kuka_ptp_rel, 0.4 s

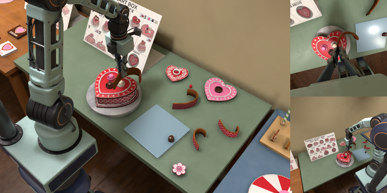R joints -16 11 -7 123 1 46 10, 405 61 181, 0 -1 -100, -3 -100 1, 6. Torso joints 417. Base. Camera -253 -627 1074, 51 44 -74, 65 -76 -1

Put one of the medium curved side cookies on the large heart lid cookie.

PTP_REL {A1 -5.27, A2 2.61, A3 7.28, A4 1.02, A5 -1.54, A6 -3.85, A7 -8.77}
GRIP(7.2)
